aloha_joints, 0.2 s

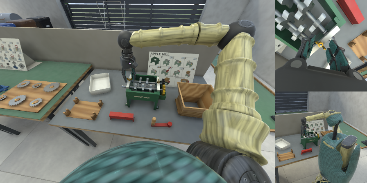R joints 120 45 73 118 -69 -85 -114, 623 -136 218, -1 0 -100, -4 100 0, 46. Torso joints 511. Base. Head -19 46. Camera 126 -27 601, 66 -23 -72, -32 -95 0
[2.088, 0.793, 1.267, 2.053, -1.212, -1.478, -1.992, 0.41, 0.511, 0.000, 0.000, 0.000, -0.331, 0.799]

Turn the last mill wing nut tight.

[2.050, 0.801, 1.310, 2.053, -1.229, -1.502, -2.417, 0.41, 0.512, 0.000, 0.000, 0.000, -0.330, 0.799]
